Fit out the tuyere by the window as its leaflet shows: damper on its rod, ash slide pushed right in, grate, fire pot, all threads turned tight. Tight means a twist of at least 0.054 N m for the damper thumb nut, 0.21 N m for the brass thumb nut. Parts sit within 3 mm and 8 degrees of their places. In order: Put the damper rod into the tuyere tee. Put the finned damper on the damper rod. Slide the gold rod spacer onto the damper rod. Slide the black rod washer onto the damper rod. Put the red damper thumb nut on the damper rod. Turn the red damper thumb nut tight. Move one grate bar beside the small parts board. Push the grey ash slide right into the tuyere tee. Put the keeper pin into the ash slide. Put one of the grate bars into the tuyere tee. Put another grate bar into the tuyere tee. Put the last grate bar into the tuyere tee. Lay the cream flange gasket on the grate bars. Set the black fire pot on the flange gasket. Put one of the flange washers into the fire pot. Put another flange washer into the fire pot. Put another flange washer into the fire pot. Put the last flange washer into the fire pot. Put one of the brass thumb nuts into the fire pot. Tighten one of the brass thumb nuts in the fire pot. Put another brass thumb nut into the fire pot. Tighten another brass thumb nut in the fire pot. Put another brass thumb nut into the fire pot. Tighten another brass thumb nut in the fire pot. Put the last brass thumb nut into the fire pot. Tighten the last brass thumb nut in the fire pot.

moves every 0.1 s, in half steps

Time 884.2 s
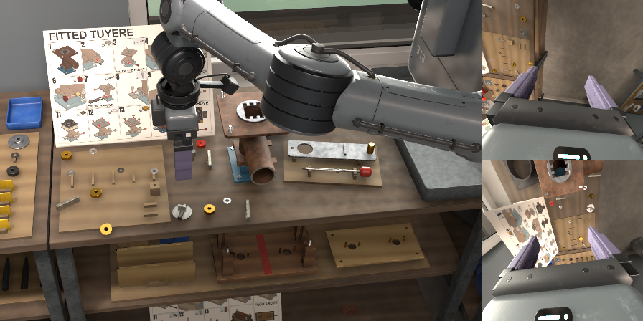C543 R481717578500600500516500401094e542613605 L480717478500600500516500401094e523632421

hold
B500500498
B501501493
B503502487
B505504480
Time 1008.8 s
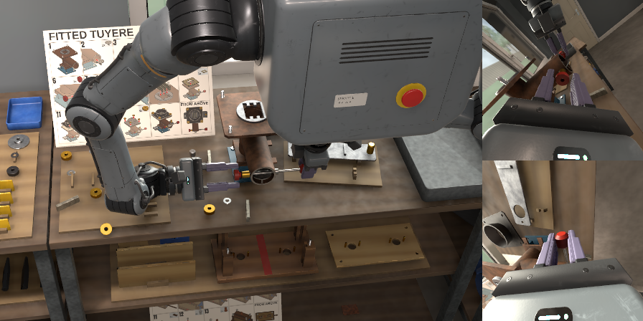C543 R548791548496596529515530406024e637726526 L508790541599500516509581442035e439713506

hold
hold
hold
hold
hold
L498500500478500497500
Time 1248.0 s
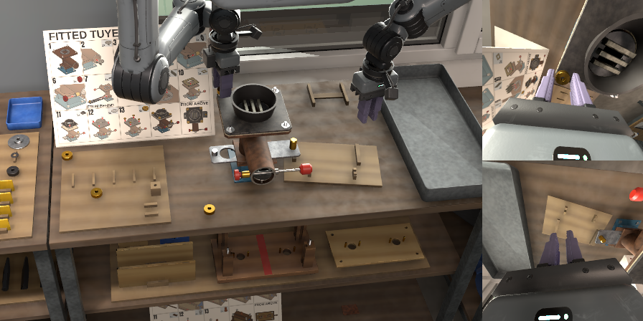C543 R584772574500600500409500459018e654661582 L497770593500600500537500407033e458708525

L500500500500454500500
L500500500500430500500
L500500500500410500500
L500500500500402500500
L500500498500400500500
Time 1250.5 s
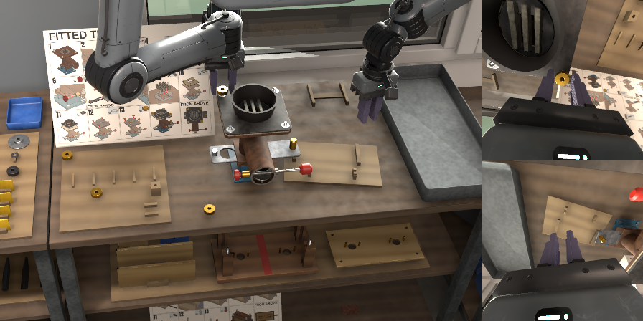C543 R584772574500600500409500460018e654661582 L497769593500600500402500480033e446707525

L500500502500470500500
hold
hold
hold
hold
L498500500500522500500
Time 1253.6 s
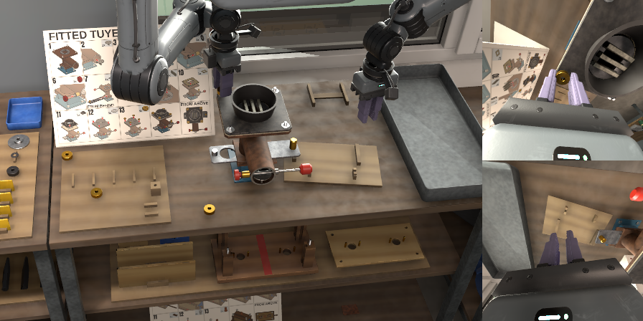C543 R584772574500600500409500460018e654661582 L497770593500600500537500407027e457708524

L498500500500530500500
L498500500500508500500
hold
hold
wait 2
L502500500500478500500
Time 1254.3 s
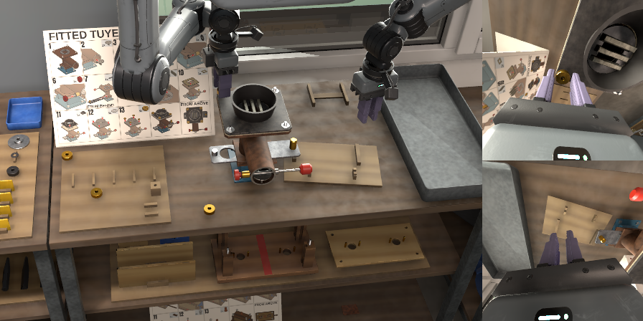C543 R584772574500600500409500460018e654661582 L497770593500600500530500404033e458708525

L502500500500454500500
L500500498500430500500
L498500500500410500500
L500500500500402500500
L500500500500402500500
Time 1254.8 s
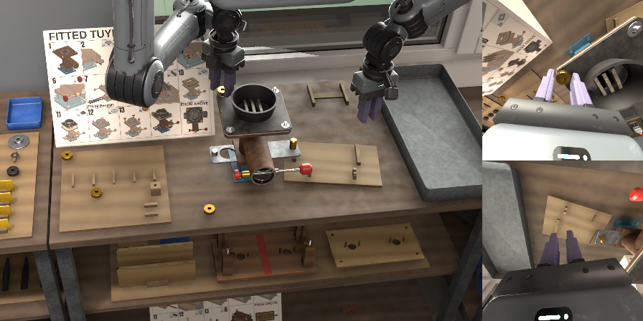C543 R584772574500600500409500459018e654661582 L497770593500600500585500447033e455707521

L500500500500402500500
L500500500502402500500
L500500500502402500500
L500498500500400500500
L500500500500400500500
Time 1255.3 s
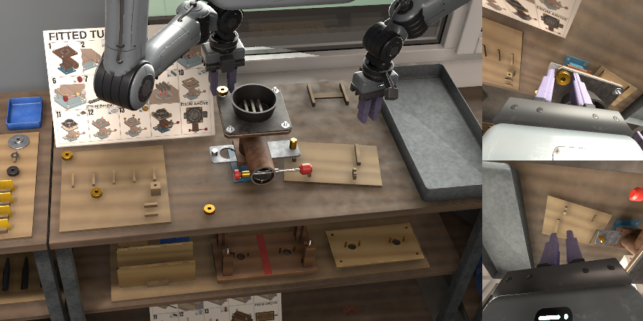C543 R584772574500600500409500459018e654661582 L497770593500600500592500539033e451706519

L500500500500402500500
L500500500500402502500
L500500498500400502500
L500500500500402500500
L500500500500402500500
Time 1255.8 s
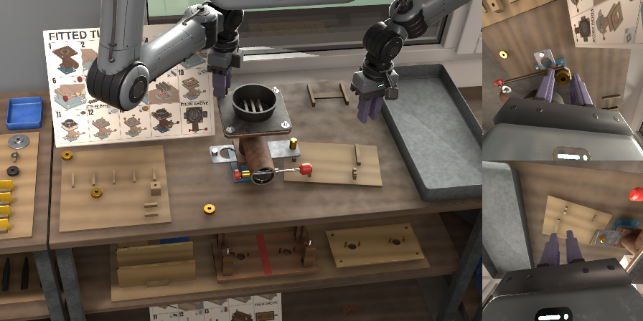C543 R584772574500600500409500459018e654661582 L497770593500600499521501598033e448706518

L500500500500402500500
L500498500502402502500
L500498500500402502500
L500500502500402500500
L502500500500400500500
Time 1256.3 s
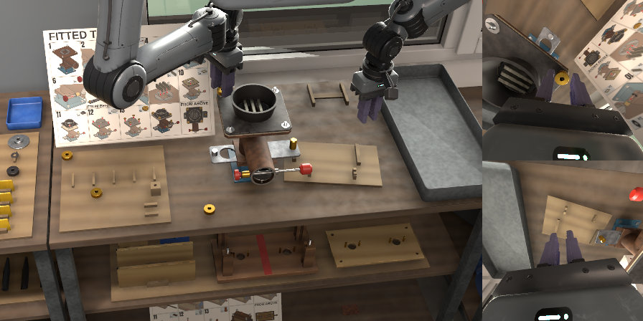C543 R584772574500600500409500460018e654661582 L497769593500600499432500573033e446706520

L500500500500400500500
L500500500500402500500e499502520
L500500500500402500500
L500500500500402502500
L500500500500406502467
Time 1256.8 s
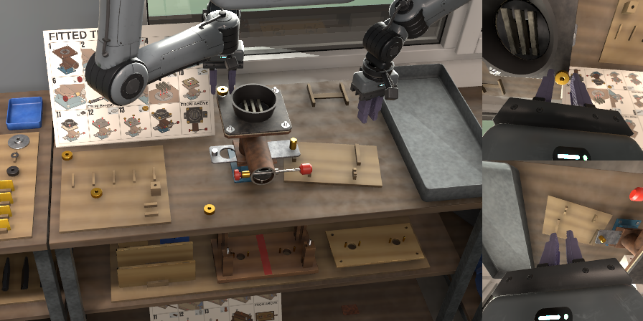C543 R584772574500600500409500459018e654661582 L497769593500600499401500486033e446707525

L500500500500422500500
L500500500500444500500
L500500500500472500500
L498500500500492500500
L498500500
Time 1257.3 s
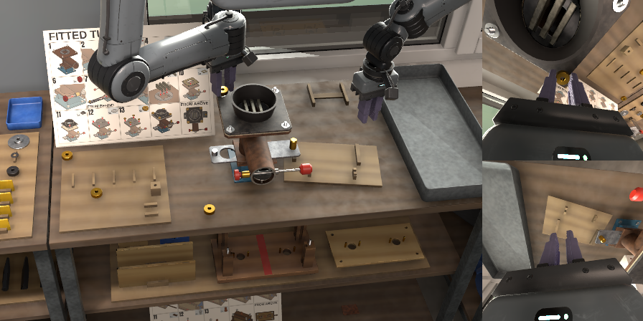C543 R584772574500600500409500460018e654661582 L497769593500600500417500444026e447707527

hold
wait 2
L498500500500522500500
L498500500500546500500
L498500500500570500500
L498500500500590500500
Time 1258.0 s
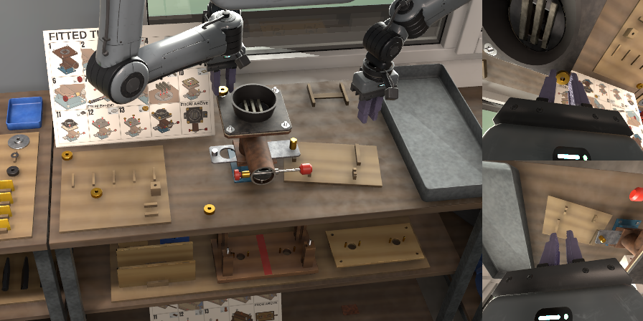C543 R584772574500600500409500459018e654661582 L497769593500600499406500465026e446707525

L498500500500598500500
L498500500500600500500
L498500500500600500500
L498500500500600500500
L500500500500600500500
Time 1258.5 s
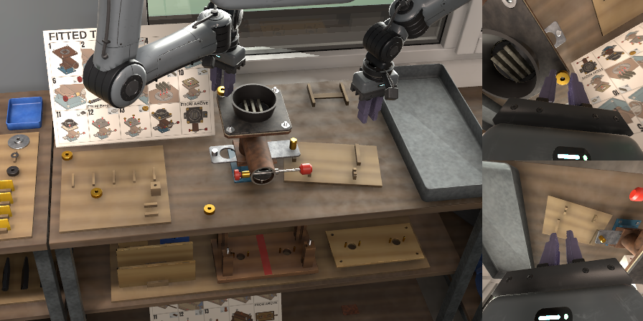C543 R584772574500600500409500460018e654661582 L497770593500600499416500555026e446706521

L500500500500600500500
L500500500500600500500
L500500500500598500500
L500500500500598500500
L500500500500598500500
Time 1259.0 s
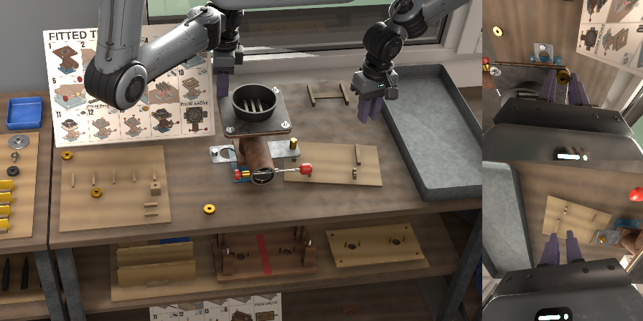C543 R584772574500600500409500459018e654661582 L497770593499600500506500600026e447706519

L500500500500598500500
L500500498500598500500
L500500498500598500500
L500500498498596500500
L500500498498596500500
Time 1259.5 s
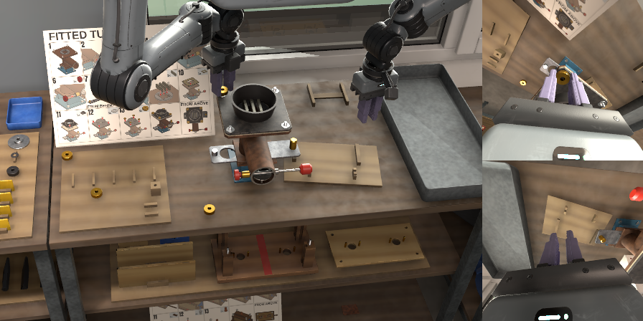C543 R584772574500600500409500460018e654661582 L497770593499600500579500561026e450706519

L500500498500598500500e508500503
L500500498500598500500
L498500498500600500500
L498500498498600500500
L498500500498596500500
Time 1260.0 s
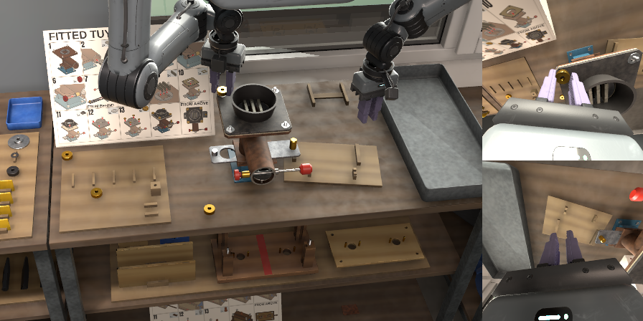C543 R584772574500600500409500459018e653661582 L497770593500600500593500463028e453707521

L500500502500578500500
L500500502500554500500
L500500500500532500500
hold
hold
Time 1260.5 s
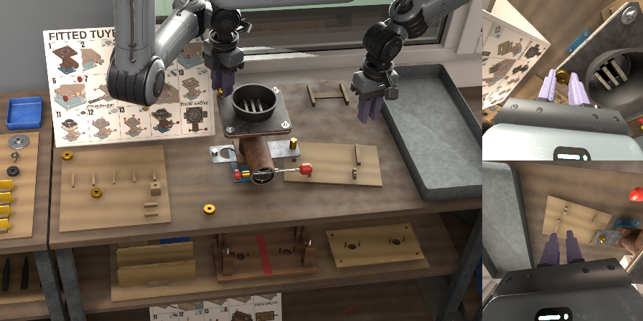C543 R584772574500600500409500459018e653661582 L497770593500600500568500427027e456707523

L500500500500518500500
L500500500500532500500
L500500500500522500500
hold
hold
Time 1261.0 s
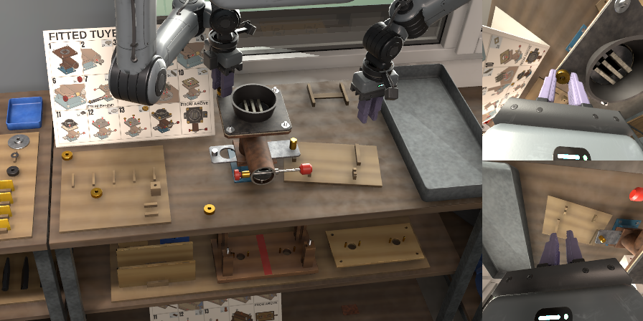C543 R584772574500600500409500460018e653661582 L497770593500600500557500418027e456708523

L500500500500502500510
L500500500500502500506
hold
hold
hold
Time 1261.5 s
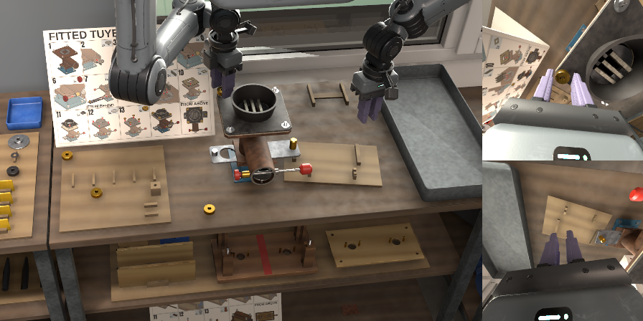C543 R584772574500600500409500460018e653661582 L497770593500600500556500417037e456708523

hold
hold
hold
L500486500
L496472498500498500500
L483476485500490500500e527492460
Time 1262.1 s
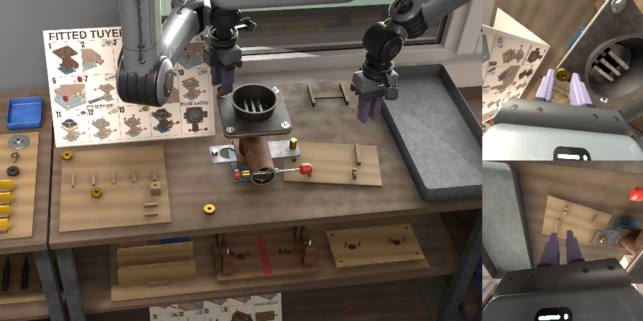C543 R584772574500600500409500460018e653661582 L496767593500600500557500418033e462707521

L462488473500482502504e499488452
L442498462500476502500e479486449
L435506456500472500508e464482444
L425512447500468500500e448476438
L417516445500464500509e436470438
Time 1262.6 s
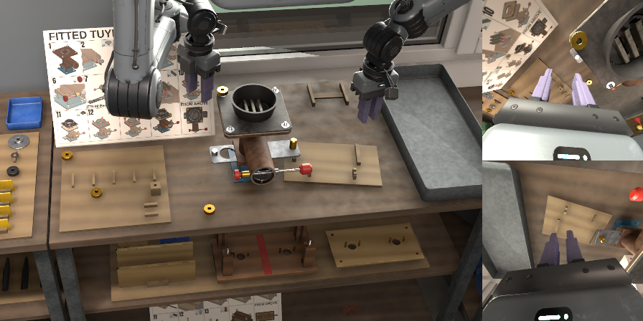C543 R584772574500600500409500460018e654661582 L481766582500600500575500434041e455703505

L415520446500462500500
L415522450500462500500
L415524458500464500500
L414526466500464500500
L411530474500464500500e474472470
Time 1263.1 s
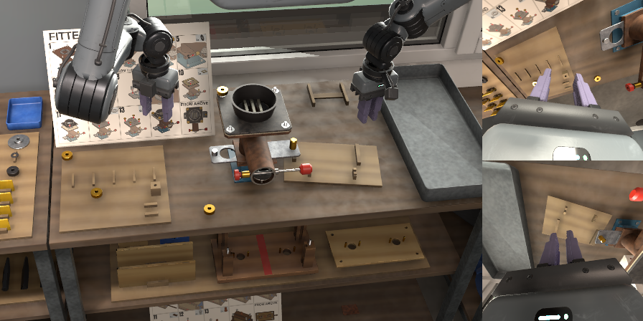C543 R584772574500600500409500459018e654661582 L456773570500600500593500465044e437693493

L409534482500464500500e489482479
L408536492500464500500e494496496
L408538500500464500500e495506508
L407542508500464502500e495512520
L405546514500464502500e492518532
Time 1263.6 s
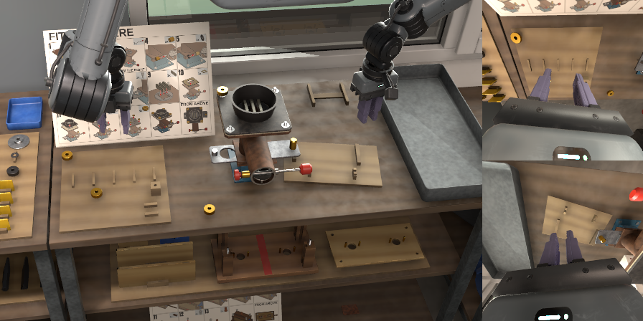C543 R584772574500600500409500459018e653661582 L431783569500600500600500499044e436692493

L407546520500464500500e489522541
L408546522500466500500e485522547
L416544523500468502500e481518547
L425542519500472502500e481514545
L433540516502476500500
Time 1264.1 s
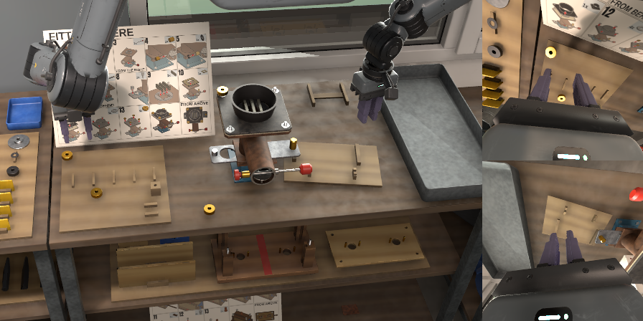C543 R584772574500600500409500460018e654661582 L407796575500600500595500531044e431698506

L445540514502480500500
L465536508500486502500
L486528503
L498514500
L498504500
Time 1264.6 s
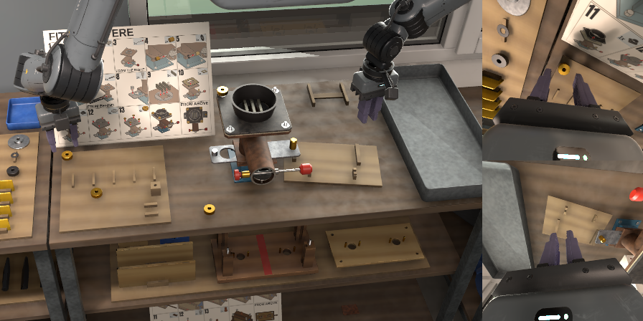C543 R584772574500600500409500460018e654661582 L398805577500600500591500541044e428699514

hold
hold
hold
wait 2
L502512502
L504524502
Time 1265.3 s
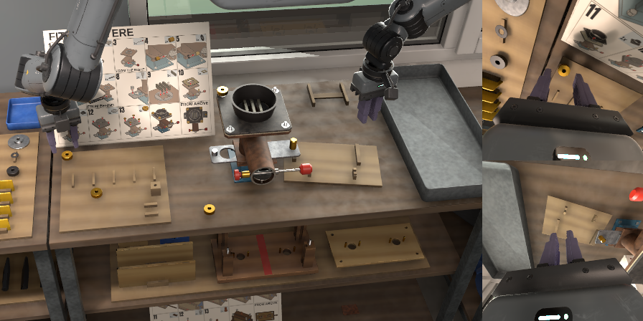C543 R584772574500600500409500459018e654661582 L398807577500600500591500540044e428699514

L504534504
L502538502
L502530502500500498500e505508522
L502520502
L500510500
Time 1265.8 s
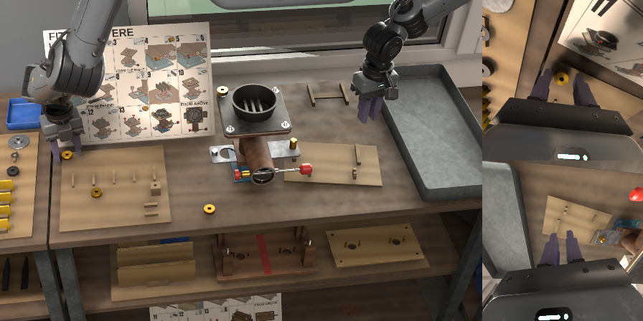C543 R584772574500600500409500460018e654661582 L399815578501600500591499541044e428701520

hold
hold
L500500500500500500460
L500500500500500500460
L500500500500500500460
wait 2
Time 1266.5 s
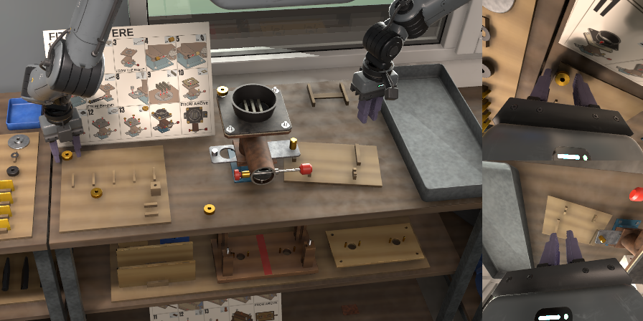C543 R584772574500600500409500459018e654661582 L399815578501600500591499541037e428701520

L500500500500500500463
hold
hold
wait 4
L500486500
L502470500
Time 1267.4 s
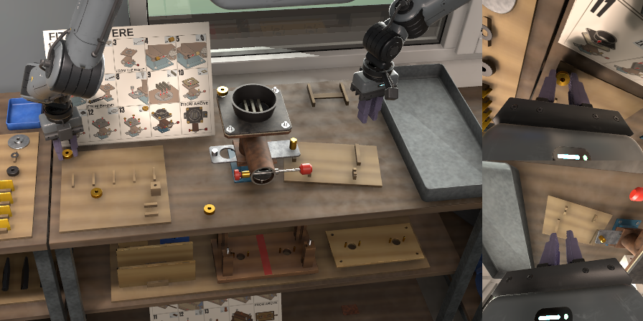C543 R584772574500600500409500459018e654661582 L399812578501600500591499541027e428701519

L514462499500494500500
L528460496500488500500
L540462495500486500500
L547462493500482500500e546504467
L561456492498476500500e562504464
